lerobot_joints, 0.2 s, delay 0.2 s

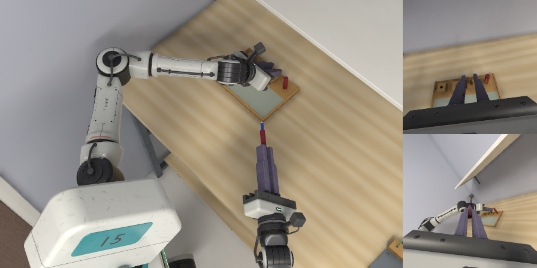R joints 119 18 -122 112 -59 -29 -144, 441 187 254, 25 97 0, 69 -18 -71, 12. L joints 100 75 -105 97 53 -58 61, 595 524 57, 63 31 -71, 44 -90 -1, 22. Torso joints 213. Camera 229 -317 1404, 6 46 -89, 96 -28 -8
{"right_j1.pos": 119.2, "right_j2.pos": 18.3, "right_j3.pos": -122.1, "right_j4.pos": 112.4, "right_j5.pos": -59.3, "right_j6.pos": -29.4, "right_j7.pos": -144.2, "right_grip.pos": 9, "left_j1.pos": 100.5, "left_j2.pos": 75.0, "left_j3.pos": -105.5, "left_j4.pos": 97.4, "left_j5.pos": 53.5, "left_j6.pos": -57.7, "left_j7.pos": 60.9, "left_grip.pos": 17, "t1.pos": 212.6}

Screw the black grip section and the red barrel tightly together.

{"right_j1.pos": 119.2, "right_j2.pos": 18.3, "right_j3.pos": -122.1, "right_j4.pos": 112.4, "right_j5.pos": -59.3, "right_j6.pos": -29.4, "right_j7.pos": -144.2, "right_grip.pos": 0, "left_j1.pos": 98.7, "left_j2.pos": 75.2, "left_j3.pos": -105.8, "left_j4.pos": 97.7, "left_j5.pos": 51.7, "left_j6.pos": -55.9, "left_j7.pos": 63.1, "left_grip.pos": 17, "t1.pos": 212.6}
